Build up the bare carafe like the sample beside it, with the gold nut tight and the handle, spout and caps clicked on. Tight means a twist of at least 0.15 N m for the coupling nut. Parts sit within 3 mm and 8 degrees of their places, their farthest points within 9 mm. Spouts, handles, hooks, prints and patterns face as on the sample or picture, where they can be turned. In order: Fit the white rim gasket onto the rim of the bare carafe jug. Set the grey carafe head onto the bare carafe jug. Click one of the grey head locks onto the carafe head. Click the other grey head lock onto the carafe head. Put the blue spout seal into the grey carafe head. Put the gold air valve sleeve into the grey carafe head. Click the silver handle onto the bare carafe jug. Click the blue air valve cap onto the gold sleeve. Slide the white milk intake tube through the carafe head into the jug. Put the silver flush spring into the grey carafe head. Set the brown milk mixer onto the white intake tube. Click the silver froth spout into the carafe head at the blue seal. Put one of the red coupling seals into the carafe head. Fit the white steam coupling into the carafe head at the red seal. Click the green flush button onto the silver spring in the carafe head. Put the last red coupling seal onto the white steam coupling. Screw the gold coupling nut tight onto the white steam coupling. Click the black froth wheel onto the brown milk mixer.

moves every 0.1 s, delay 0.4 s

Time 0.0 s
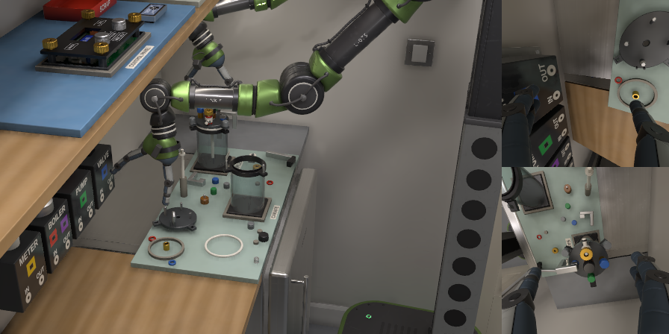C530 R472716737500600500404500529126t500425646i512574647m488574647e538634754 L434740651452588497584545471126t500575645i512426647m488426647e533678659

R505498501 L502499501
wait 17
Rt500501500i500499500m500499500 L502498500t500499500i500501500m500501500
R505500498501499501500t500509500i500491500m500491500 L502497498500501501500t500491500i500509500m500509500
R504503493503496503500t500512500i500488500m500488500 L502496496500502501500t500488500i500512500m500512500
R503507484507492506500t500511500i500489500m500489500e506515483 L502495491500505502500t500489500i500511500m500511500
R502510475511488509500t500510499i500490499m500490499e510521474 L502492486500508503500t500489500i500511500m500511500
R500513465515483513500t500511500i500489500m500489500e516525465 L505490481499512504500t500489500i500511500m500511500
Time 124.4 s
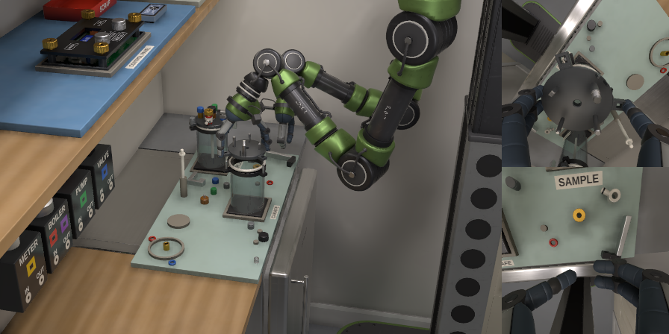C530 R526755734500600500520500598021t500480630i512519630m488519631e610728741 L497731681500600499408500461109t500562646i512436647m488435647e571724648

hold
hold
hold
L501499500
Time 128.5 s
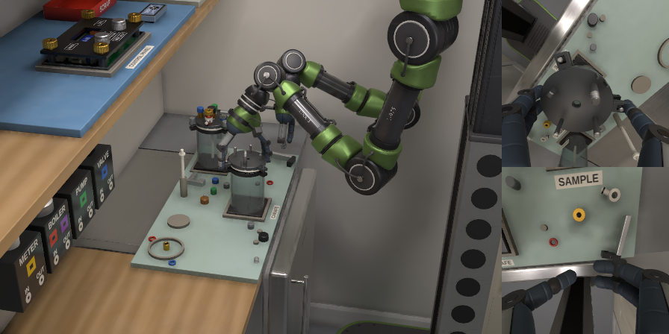C530 R526755734500600500520500598021t500480630i512519630m488519631e610728741 L497740682499600500408499460109t500561645i512435647m488435646e575726645

hold
hold
hold
hold
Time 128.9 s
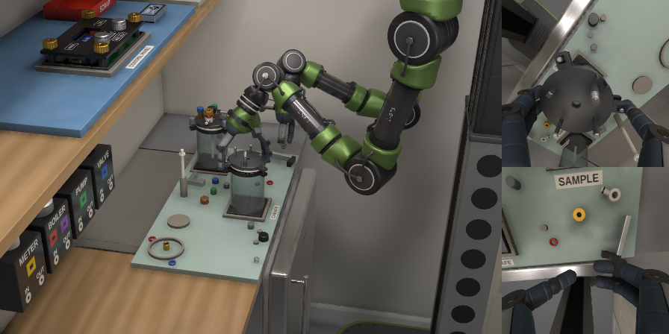C530 R526755733500600500520500598021t500480630i512519630m488519631e610728741 L497740682500600500408500460109t500561645i512435647m488435646e575726646

hold
R497499498 L501500500t500471501i500524503m500525503
R493499494501500500500 Lt500495501i500504501m500504501
R482504487503500500500 Lt500501500i500499500m500499500
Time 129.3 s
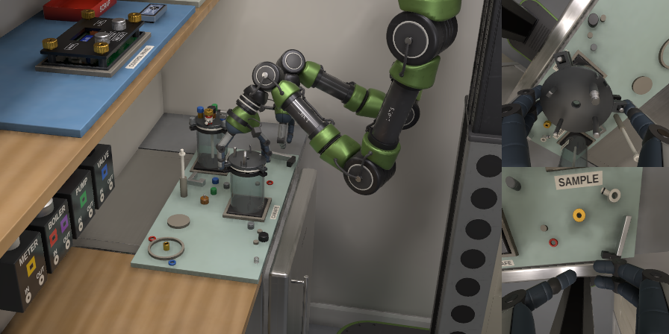C530 R526755734500600500520500598021t500480630i512519630m488519631e610728741 L497740682500600499408500460109t500561645i512435647m488435646e575726646

R471511480505500500500 L501499499t500502500i500498500m500498500
R459519474507499500500 Lt500503500i500497500m500497500
R450523470507499500500 L501498499t500507500i500495500m500495500
R444523468507500500500 L501490500t500510500i500494500m500494500
R441521468506500500500 L501480500t500507501i500498501m500498501
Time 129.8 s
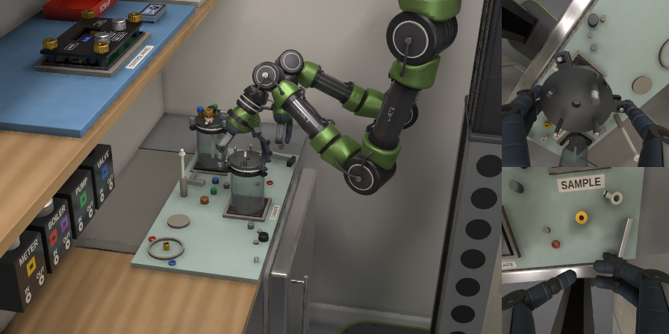C530 R524755732500600501520499598021t500480630i512519630m488519631e608728741 L497740682500600499408500460112t500563645i512433646m488433646e575726646

R443517470505500499500 L501472500t500502501i500502501m500501501
R447513473 L502472498
R455509477502501499500 L503478492500499499500t500499500i500502500m500502500
R465507482 L506487482500496499500
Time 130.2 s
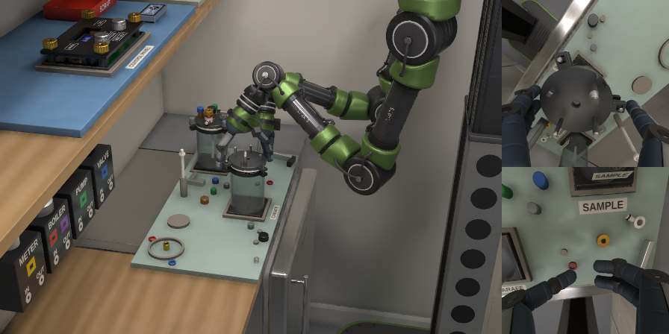C530 R509762723501600509520491598021t500480630i512519630m488519631e596726740 L497739682500600499408500460125t500570645i512427646m488427646e575726646

R477506488 L509495466501492499500
R488507493501500501500 L512501451501489499500
R495505497 L513506438501486499500
R499504498 L513511432500485499500
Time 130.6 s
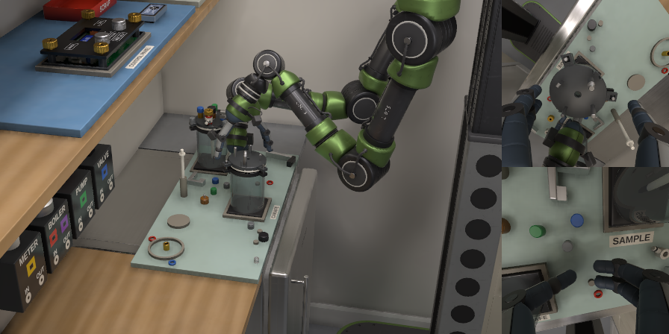C530 R491767714503599514520486597021t500480630i512519630m488519631e578721735 L497731681500600500408500460126t500572646i512429647m488428647e571725648

L510517430500483500500
R500501500 L506522431499483500500
L502526432499483501500
L500529433498483501500
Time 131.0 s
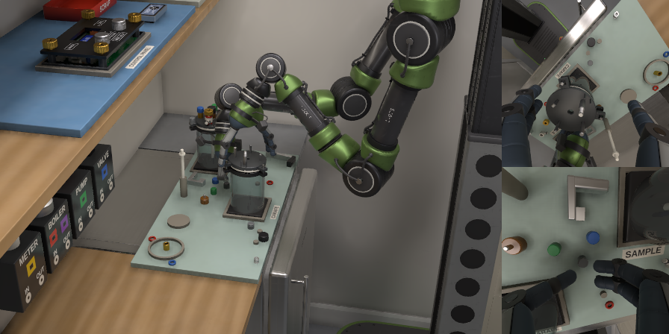C530 R485770711503599515520485597021t500480630i512519630m488519631e572718734 L500730668501600501413502451126t500572645i512429647m488429647e575726643

L499532435498483501500
L499533438498484501500
L499533445499485501500
L500531454499488501500
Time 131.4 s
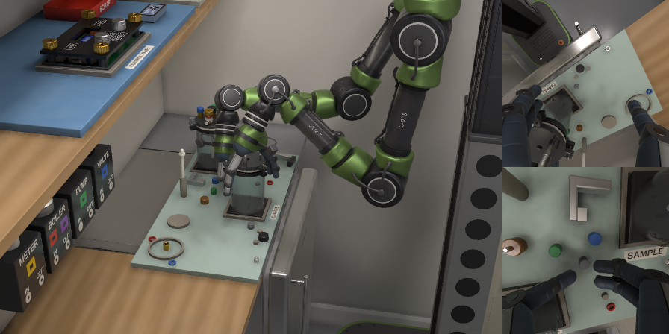C530 R485770711503599515520485597021t500480630i512519630m488519631e572718734 L502737645502600502424502436126t500572645i512429647m488429647e584728635

L500526468499492501500
L501520482499495500500
L501513492
L501508497
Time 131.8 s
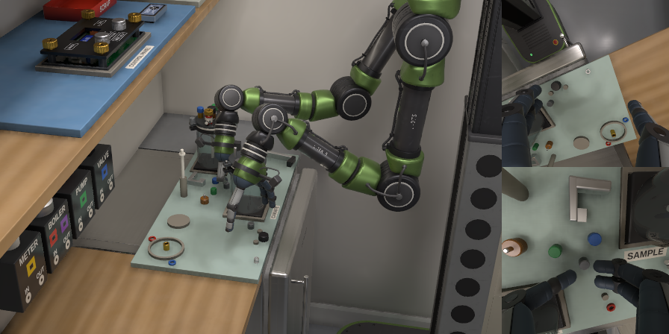C530 R485770711503599515520485597021t500480630i512519630m488519631e572718734 L502746627501600501435501424126t500572645i512429647m488429647e590728633

L501504499
hold
L501500500
hold
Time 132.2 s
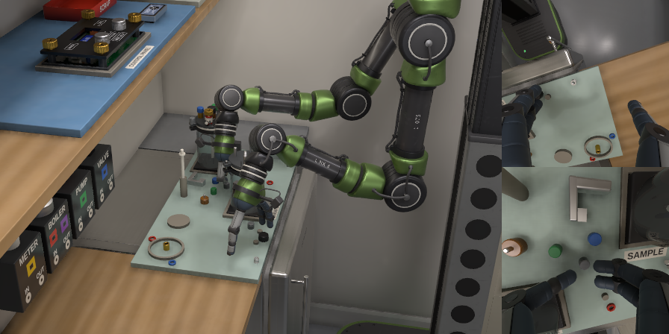C530 R485770711503599515520485597021t500480630i512519630m488519631e572718734 L502754616500600501442501418126t500572645i512429647m488429647e593729632

hold
hold
hold
L501499501
R501499501
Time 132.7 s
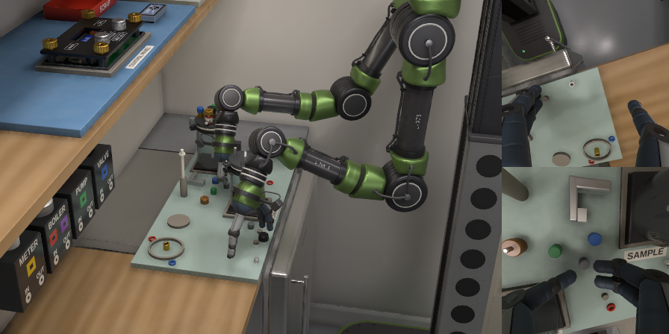C530 R485770711503599515520485597021t500480630i512519630m488519631e572718734 L502756616501600500443501418126t500572645i512429647m488429647e593729632

hold
hold
R501507500
R501515500
R501521500
R500520500
R501514500
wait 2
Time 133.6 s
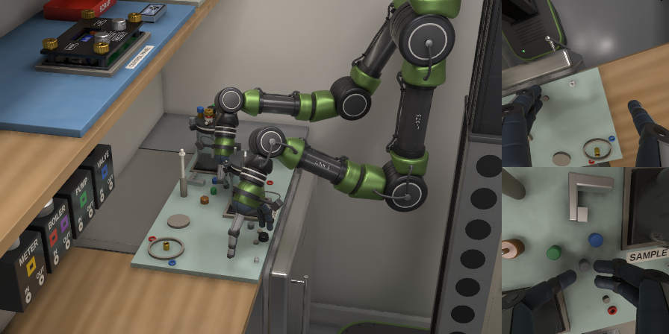C530 R485773711503599515520485597021t500480630i512519630m488519631e572718734 L502756616501600500443500418126t500572645i512429647m488429647e593729632

R501501501
hold
Rt500499500
Rt500505500i500495500m500495500 Lt500491500i500508500m500508500
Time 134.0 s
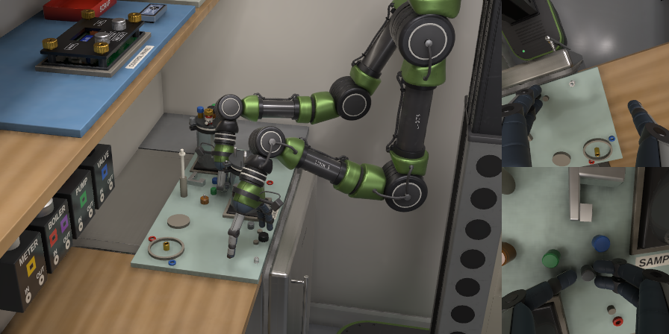C530 R484777711503599515520485597021t500481630i512519630m488519631e572718734 L501756616501600500443500418126t500572645i512429647m488429647e593729632

Lt500488500i500512500m500512500
Ri500495500m500495500 Lt500488500i500511500m500512500
Rt500505500i500495500m500495500 Lt500489500i500511500m500511500
Rt500505500i500495500m500495500 Lt500489500i500511500m500511500
Rt500499500i500498500m500500499 Lt500489500i500511500m500512500
Rt500501499i500499499m500499499 Lt500489499i500511499m500511499
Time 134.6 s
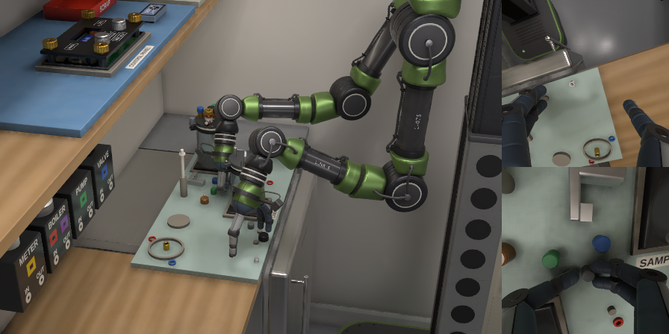C530 R484778711503599515520485597015t500484629i512516630m488516631e572717734 L502756616501600500443501418112t500565646i512436647m488436647e593729632

Rt500503497i500498498m500497498 Lt500489494i500511494m500512494
Lt500488489i500512489m500512488
Rt500504498 Lt500487485i500513485m500513485
Lt500488489i500511489m500511489
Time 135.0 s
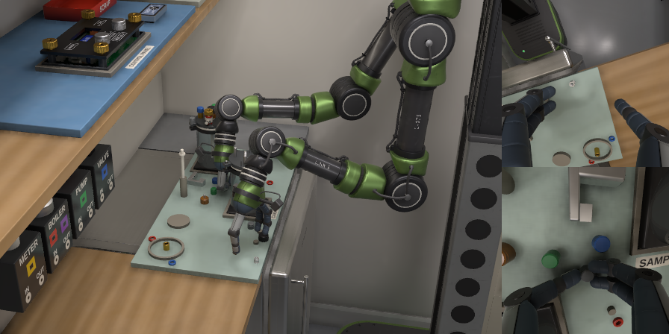C530 R484778711503599515520485597010t500486630i512512631m488513631e572717734 L502756616501600500443500418083t500550646i512450647m488451647e593729632

Lt500489493i500511493m500510494
Lt500490498i500510498m500510498
Lt500494499m500505499
Lt500495500i500505500m500505500
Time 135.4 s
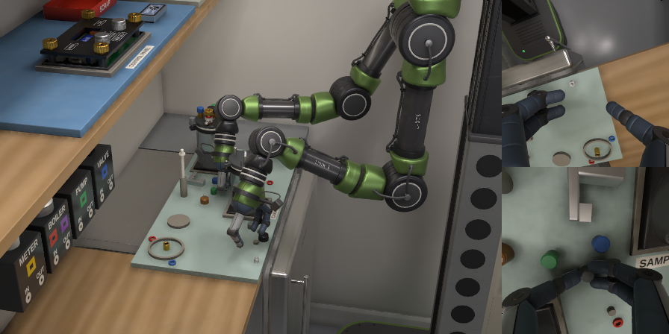C530 R484778711503599515520485597009t500487628i512512630m488512630e572718734 L501756616501600500443500418051t500535634i512467634m488467634e593729632

Lt500495500i500505500m500505500
Lt500498499i500501500m500502500
Lt500497500i500503500m500503500
Lt500498499
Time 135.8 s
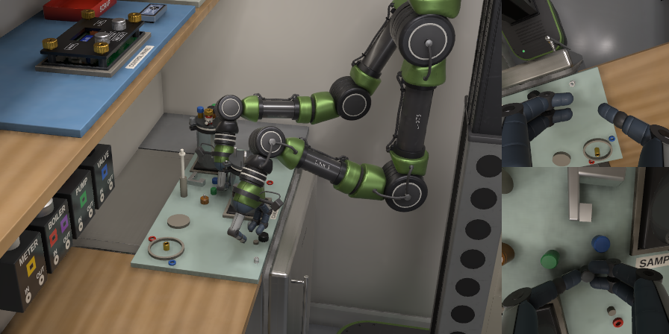C530 R484778711503599515520485597008t500487628i512512630m488512630e572718734 L501756616501600500443500418031t500525630i512477631m488477630e593729632

Lt500496499i500503499m500503499
R501495500 Lt500499500i500501500m500501500
R501486500
R502473498500501500500 Lt500501501
R503460495499502500500
R503448490499505500500
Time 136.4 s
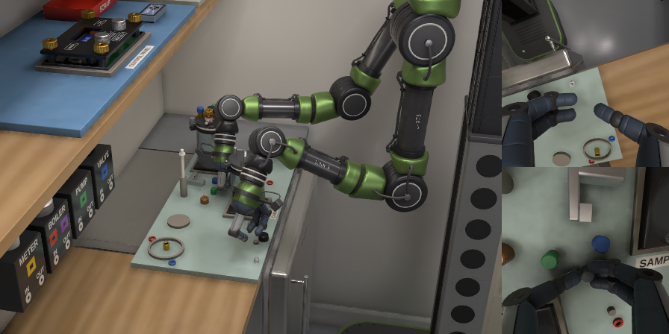C530 R484778711503599515520485597008t500487628i512512630m488512630e572718734 L501756616501600500443500418020t500519629i512482630m488481630e593729632

R504440485499507500500
R506435481499509500500
R508433478499510500500
R510434475499511500500
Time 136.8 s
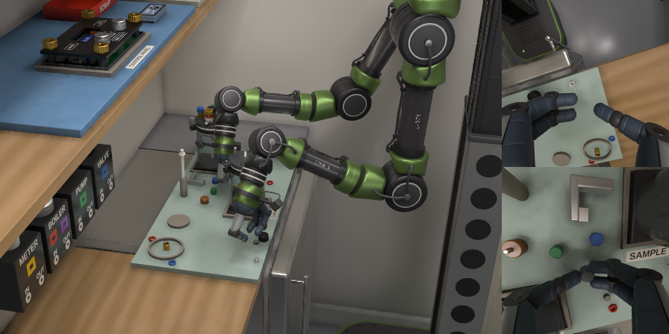C530 R485769710503599514521486597008t500487628i512512630m488512630e572718733 L501756616501600500443501418021t500519629i512482630m488481630e593729632

R514436472499512499500
R520442467499512499500
R527450461500513499500
R535464456500513500500
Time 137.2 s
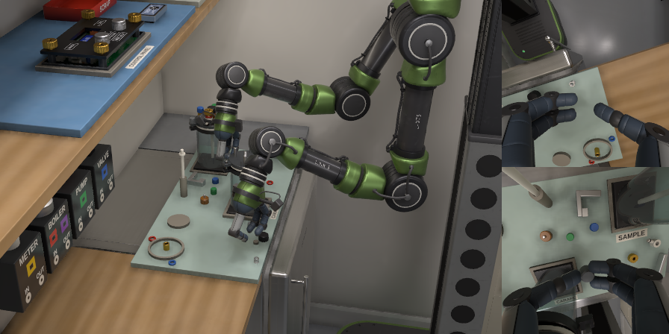C530 R486749704504599513531487594008t500487628i512512630m488512630e571717731 L501756616501600500443501418021t500520629i512482630m488481630e593729632

R540478451501513500500
R541493452501511499500
R538503455501510499500
R531510464501508499500
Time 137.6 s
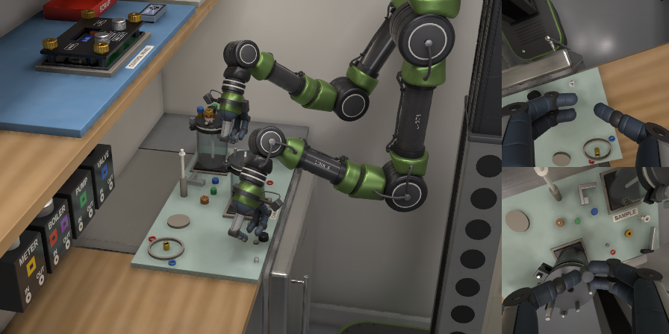C530 R491732695506599511542487590008t500487628i512512630m488512630e569715726 L501756616501600500443501418021t500520629i512482630m488481630e593729632

R523513473
R515514483500503500500
R508513492500502500500
R504511497
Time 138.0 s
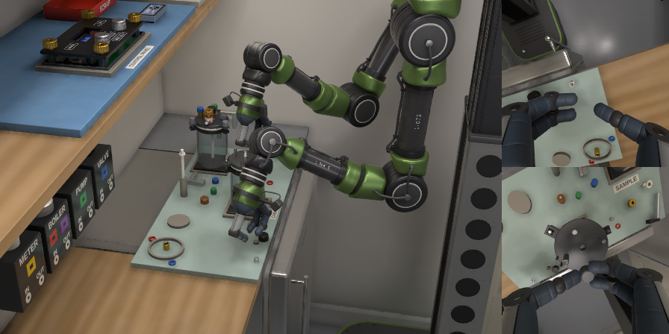C530 R505728677508599512554486583008t500487628i512512630m488512630e574716720 L502756616501600500443501418021t500520629i512482630m488481630e593729632

R502508500
R502505501
hold
R501501501
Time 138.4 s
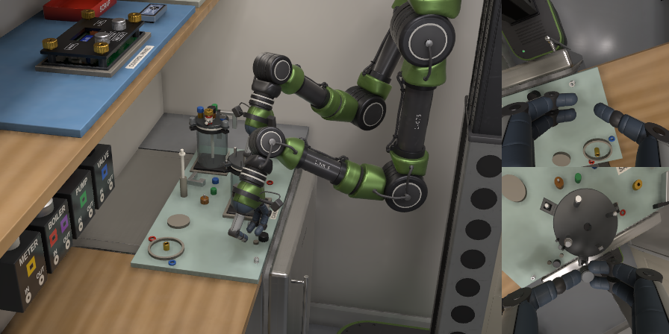C530 R510732672509599512557485580008t500487628i512512630m488512630e578718718 L501756616501600500443501418021t500520629i512482630m488481630e593729632

hold
hold
Rt500502499i500497498m500497498
hold
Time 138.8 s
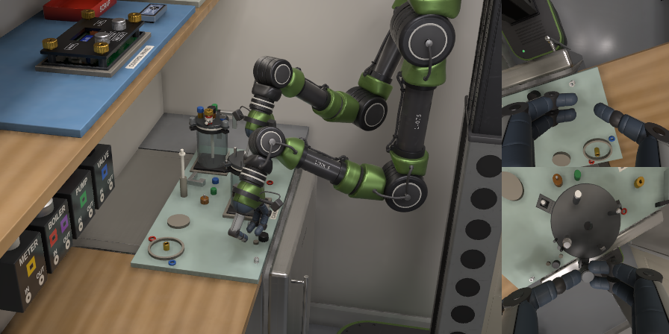C530 R510734672509599512558485580008t500487628i512512630m488512630e579718718 L501756616501600500443501418021t500520629i512482630m488481630e593729632

hold
R502500501
R501503501
R501505501501500499500
R501507501
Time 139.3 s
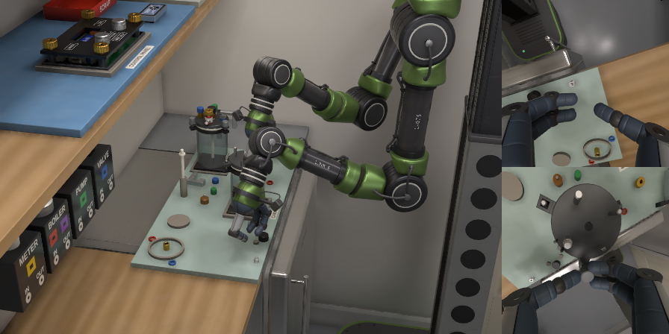C530 R510734672509599512558485580009t500486629i512512630m488512630e579718718 L501756616501600500443501418021t500520629i512482630m488481630e593729632

R501507501
R501507501
R501507501
R502506501
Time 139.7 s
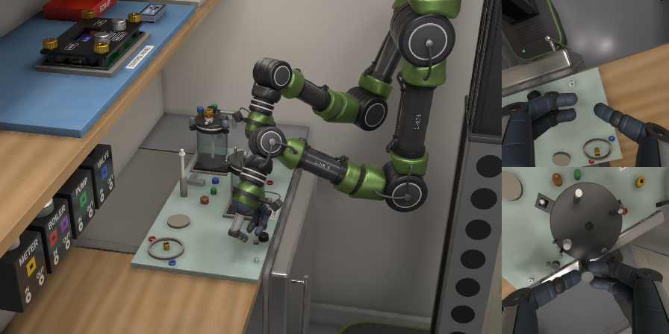C530 R510735672509599513558484580009t500486629i512512630m488512630e580719719 L502756616501600500443501418021t500520629i512482630m488481630e593729632

hold
hold
hold
hold
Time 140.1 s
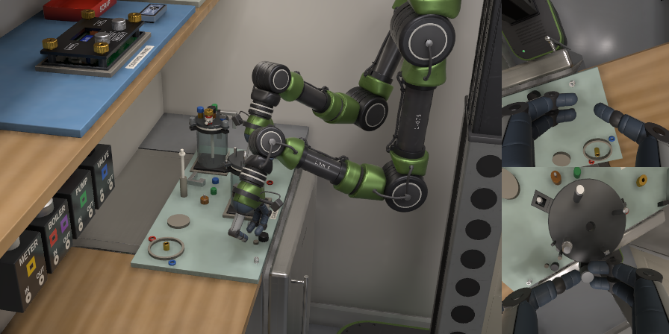C530 R510738672510599513558484580009t500486629i512512629m488512630e580719719 L502756616501600500443501418021t500520629i512482630m488481630e593729632

hold
R501498500t500501500i500499500m500498500
Rt500501500i500499500m500500501
Rt500498500i500502500m500502500
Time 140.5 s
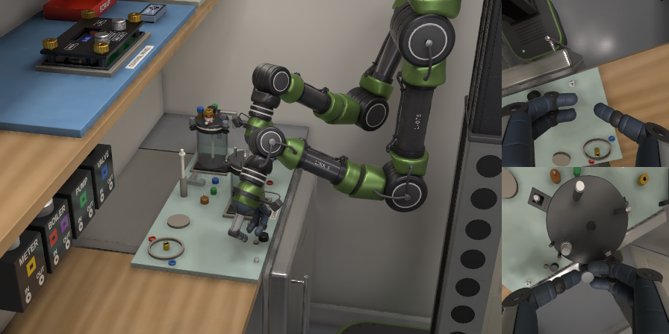C530 R510739672510599513558484580009t500486629i512512629m488512630e581719719 L501756616501600500443501418021t500520629i512482630m488481630e593729632

R501497501t500497500i500503500m500503500
R501493501t500496499i500504499m500504499
R501488501t500496500i500504500m500504500
R501486501i500504500m500504500
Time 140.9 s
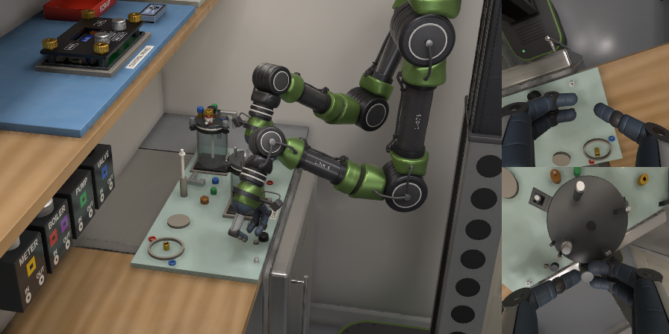C530 R510738672510599513558484580009t500486629i512512630m488513631e581719719 L501756616501600500443501418021t500520629i512482630m488481630e593729632

R501488501i500503501
R501492501
R502496502t500499501
R506498506498500502500
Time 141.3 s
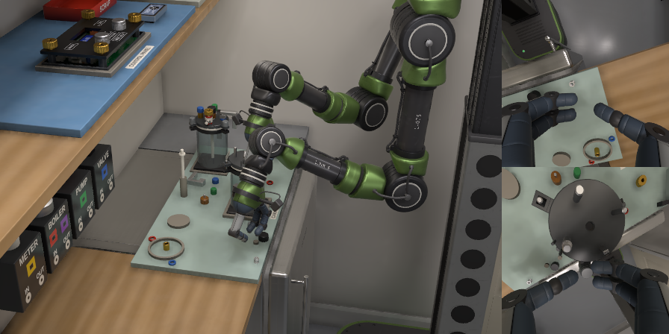C530 R510736672510599513558484580018t500482629i512516629m488517630e580719719 L501756616501600500443501418021t500520629i512482630m488481630e593729632

R509500511495500504500
R510501512495500504500
R509501511495500503500
R506500507497500502500
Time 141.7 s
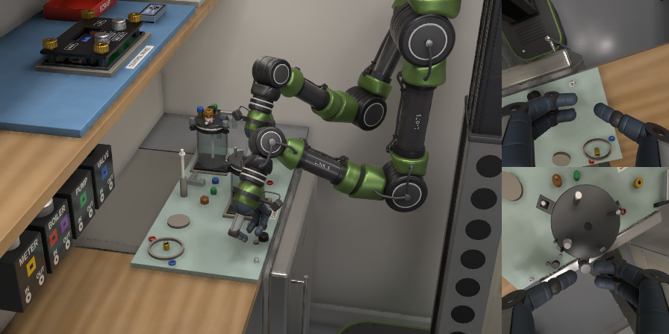C530 R510734672510599513558484580021t500481629i512518630m488519630e579718718 L501756616501600500443501418021t500520629i512482630m488481630e593729632

hold
hold
hold
R501504501
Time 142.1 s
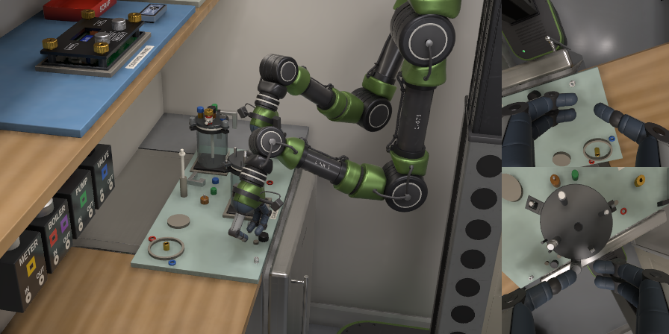C530 R512734675506600508558490581021t500480630i512518630m488519630e583721722 L502756616501600500443500418021t500520629i512482630m488481630e593729632

R502508501
R502512501
R502514501
R502517501
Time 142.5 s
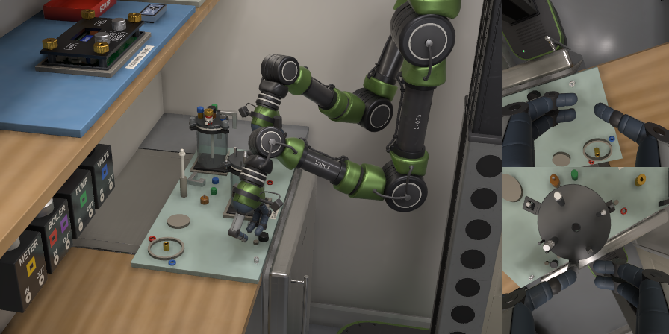C530 R512734675505600507558491581021t500480630i512518630m488519630e584721723 L501756616501600500443501418021t500520629i512482630m488481630e593729632

R502519502t500497502
R502518503t500495504
R503515505t500493507
R503506506t500490509
